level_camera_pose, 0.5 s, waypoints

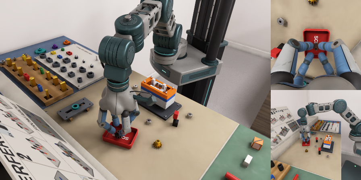R -37 488 458, 0 100 0, -89 0 -45, 25, tips 0 -22 157, 22 0 158, 0 22 158, -22 0 157. Base. Camera 537, 2 60 80, 100 -3 0
R491622365500600500411500455025t500500500i500500500m500500500r500500500 B500500500

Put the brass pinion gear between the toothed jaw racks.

R521617356500600501400500492026t500499500r499500500
